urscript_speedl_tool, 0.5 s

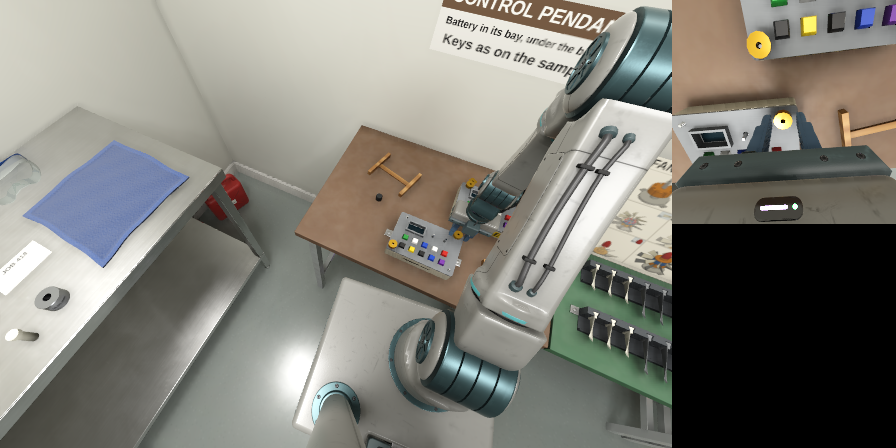R 364 719 352, 0 100 0, 89 0 -45, 33. Base. Camera 784, 0 88 47, 100 0 0

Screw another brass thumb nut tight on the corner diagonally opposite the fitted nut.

speedl(in_tool([0.000, 0.000, -0.002, 0.00, -0.01, -2.05]), a=5)
rq_move(178)
set_base([0.000, 0.000, 0.000])
